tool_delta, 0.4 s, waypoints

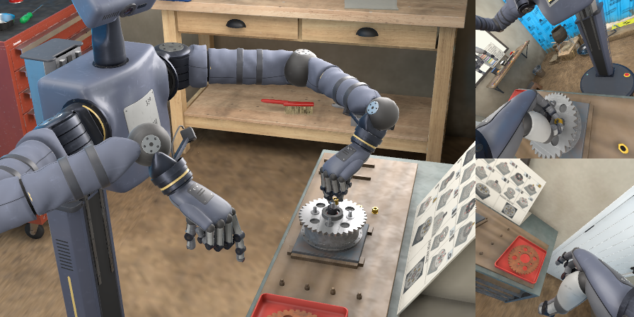R -66 724 1004, 0 100 0, 91 0 -42, 56, tips 15 -1 125, 15 95 126, 6 44 74, -10 40 65, -22 39 59. L 194 856 1370, 0 100 -1, 90 0 44, 1, tips 16 -36 125, 17 -58 126, 7 -45 63, -10 -43 56, -22 -42 50. Base. Camera 1826, -2 48 88, 100 4 0

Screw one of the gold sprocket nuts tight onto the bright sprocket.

R500500500500500500501i500500500m500500499r500500500l501500500 L501500497499501496499t500501500i500499500m500501501r500500500l500500500 B500500500
